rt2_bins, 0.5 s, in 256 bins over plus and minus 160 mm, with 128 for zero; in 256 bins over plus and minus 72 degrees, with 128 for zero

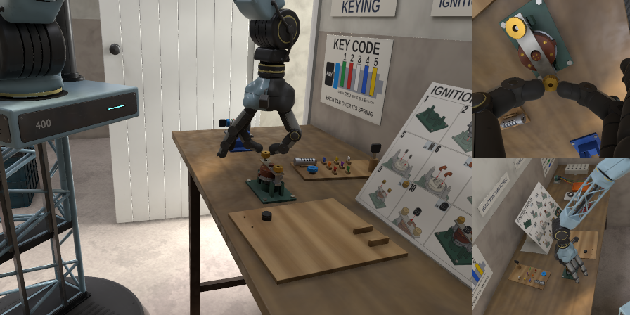R 537 255 86, -1 0 -100, -97 -24 1, 14, tips 0 -20 158, 30 98 176, 0 17 160, -30 95 176. Camera 887 -555 376, -44 83 -33, 88 48 3

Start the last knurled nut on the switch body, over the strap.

0 128 128 126 128 128 128 255 128 128 128 128 128 128 128 128 128 128 128 128
